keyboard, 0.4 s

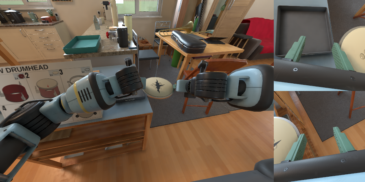R 229 312 353, 10 67 73, 99 -1 -13, 60. L -15 313 379, 4 68 74, 100 2 -6, 59. Base. Head -8 44. Camera 455, 0 69 72, 100 0 0

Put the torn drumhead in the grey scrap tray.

R> z3 L> z3 B 14 -16 2.0
